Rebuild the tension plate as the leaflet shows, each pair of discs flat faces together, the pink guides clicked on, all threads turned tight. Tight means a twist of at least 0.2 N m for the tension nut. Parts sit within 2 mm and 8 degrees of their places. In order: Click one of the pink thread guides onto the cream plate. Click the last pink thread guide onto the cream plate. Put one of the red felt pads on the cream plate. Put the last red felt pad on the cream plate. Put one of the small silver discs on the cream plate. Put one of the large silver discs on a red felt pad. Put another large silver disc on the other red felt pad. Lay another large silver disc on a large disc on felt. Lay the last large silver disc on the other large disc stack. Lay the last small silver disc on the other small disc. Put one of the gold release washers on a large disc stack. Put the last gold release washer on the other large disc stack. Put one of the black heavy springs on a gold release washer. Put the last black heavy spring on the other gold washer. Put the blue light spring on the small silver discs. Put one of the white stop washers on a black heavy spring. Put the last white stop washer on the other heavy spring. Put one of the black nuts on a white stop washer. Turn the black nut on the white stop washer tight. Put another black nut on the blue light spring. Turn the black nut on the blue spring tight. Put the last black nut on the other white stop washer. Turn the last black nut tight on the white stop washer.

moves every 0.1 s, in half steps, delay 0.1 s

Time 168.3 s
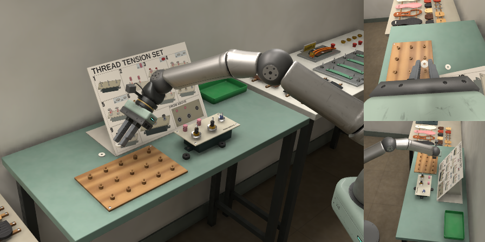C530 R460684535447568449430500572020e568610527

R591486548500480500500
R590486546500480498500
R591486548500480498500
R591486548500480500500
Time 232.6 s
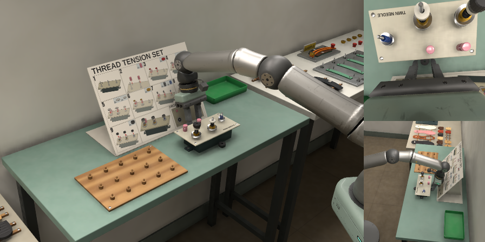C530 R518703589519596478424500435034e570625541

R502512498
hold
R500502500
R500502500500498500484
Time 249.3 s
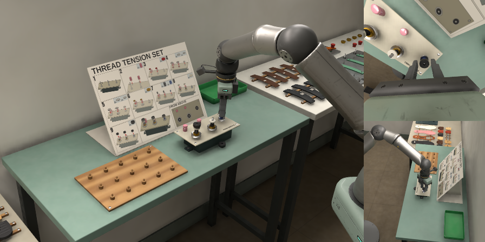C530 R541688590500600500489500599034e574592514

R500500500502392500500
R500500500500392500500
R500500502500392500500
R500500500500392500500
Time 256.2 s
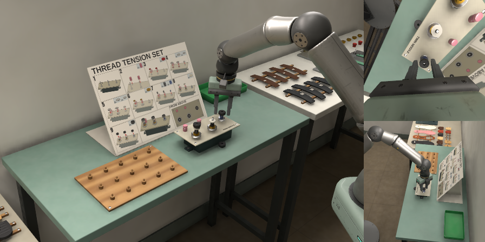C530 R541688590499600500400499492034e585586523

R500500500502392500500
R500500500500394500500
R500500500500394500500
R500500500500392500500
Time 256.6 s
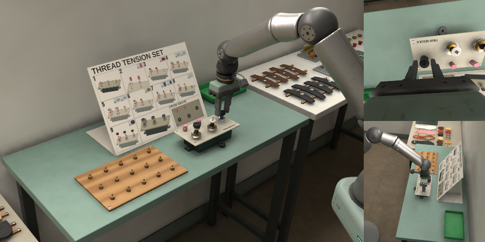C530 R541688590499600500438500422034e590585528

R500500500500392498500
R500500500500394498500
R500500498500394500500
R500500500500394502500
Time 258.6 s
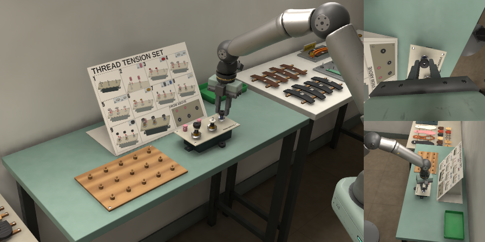C530 R541688590500600500572500431024e599584536

R498500500500608500500
R498500500500608500500
R498500500500606500500
R498500500500606500500
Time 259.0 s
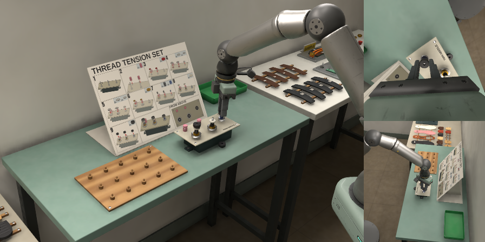C530 R541688590500600500498500400024e594584531

R498500500500608500500
R498500500500608500500
R498500502500606500500
R498500502500606500500
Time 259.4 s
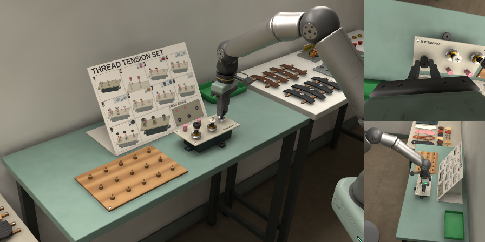C530 R541688590500600500426500433024e588585526

R498500502500608500500
R498500502500608500500
R498500502500606500500
R498500502500606500500
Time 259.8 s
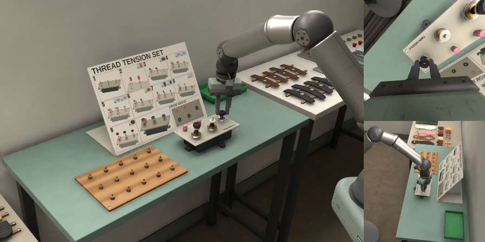C530 R541688589500600500400500509024e583587522

R500500502500608500500
R500500502500608500500
R500500502500606500500
R500500502500608500500
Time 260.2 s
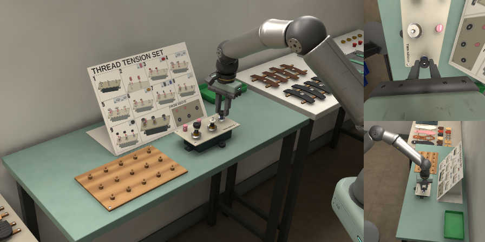C530 R541688590500600500438500579024e578590517

R500500502500608500500
R500500502500608500500
R500500502500604500500
R500500500500588500500
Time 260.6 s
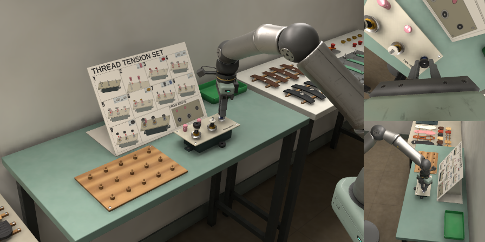C530 R541688590499600500515500599024e573593513

R500500500500568500500
R500500500500538498500
hold
R500500500500502500500
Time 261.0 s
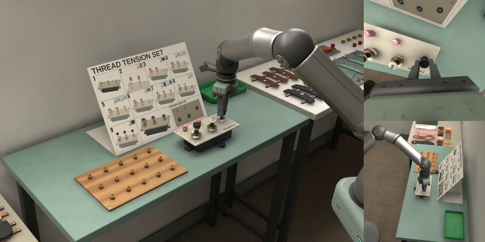C530 R541688590500600500546500589024e570595511

hold
R500500500500494500510
R500500500500470500500
R500500500500442500500
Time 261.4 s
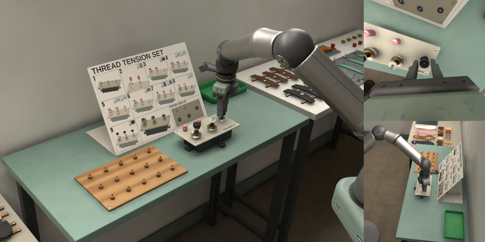C530 R541688590500600500542500591034e571595511

R500500500500414500500
R500502500500392500500
R500500502500384500500
R500500500500384500500
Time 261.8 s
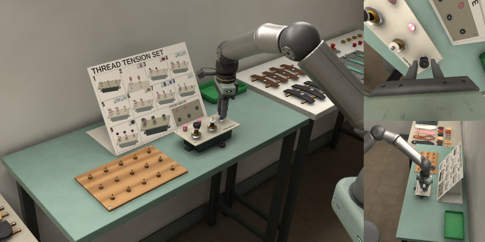C530 R541688590500600500473500596034e575592514

R500500500500384500500
R502500500500384500500
R500498500500386500500
R500500498500386500500
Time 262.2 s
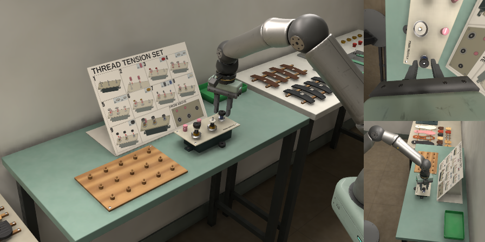C530 R541688590500600500405500530034e582587521

R500500500500384500500
R500500500500384500500
R500500500500384500500
R500500500500384500500
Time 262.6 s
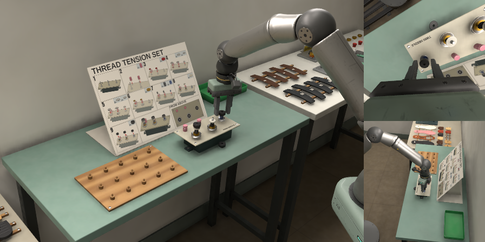C530 R541688590500600500416500445034e588585526

R500500500500384500500
R500500500500384500500
R500500500500384500500
R500500500502384500500
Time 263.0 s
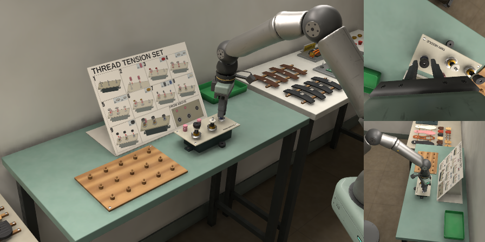C530 R541688590500600500490500400034e594585531

R500500500502386500500
R500500500500386500500
R500500502500384500500
R500500500500388500500
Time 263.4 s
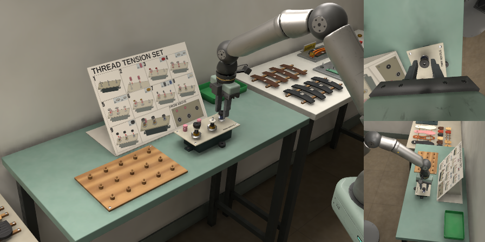C530 R541688590500600500570501429034e599585536

R500500498500404500500
R500500500500426500484
R500500500500458500500
hold
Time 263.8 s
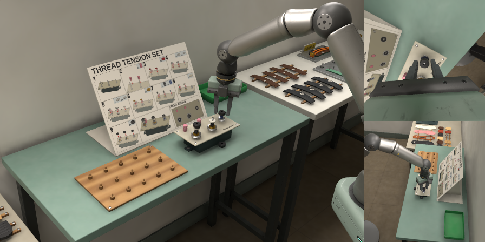C530 R541688590500600500597500477025e602585539

hold
R500500500500506500500
R500500500500530500500
R500500500500560500500
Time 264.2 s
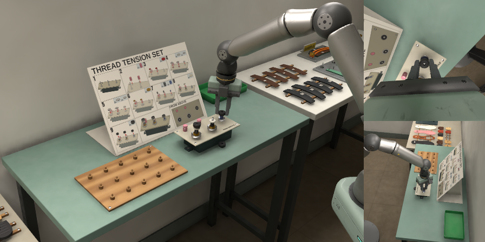C530 R541688590500600500596500474025e602585539

R500500500500586500500
R498500500500606500500
R498500500500614500500
R498500500500616500500
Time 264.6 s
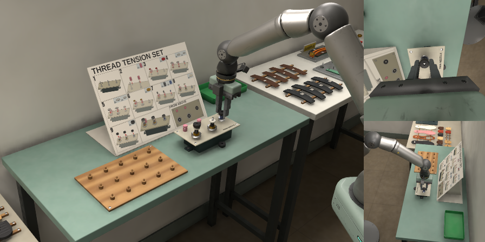C530 R541688590500600500548500412025e597584534

R498500500500616500500
R498500500500616500500
R498500500500616500500
R498500500500616500500
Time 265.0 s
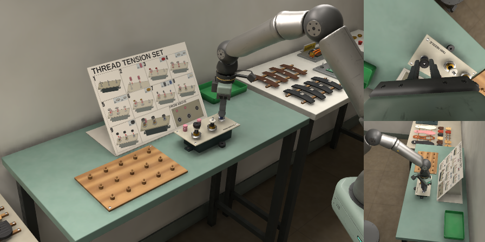C530 R541688590500600500472500404025e593585530

R498500502500616500500
R498500502500616502500
R498500502500616502500
R498500502500616500500
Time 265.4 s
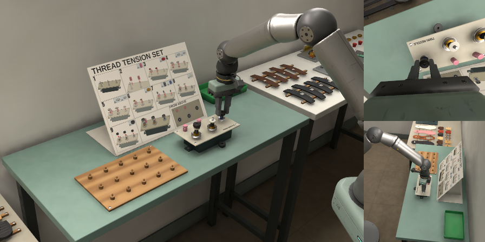C530 R541688589500600500404500471025e586586524

R498500502500616500500
R498500502500616500500
R500500502500616500500e468516471
R500500502500616500500
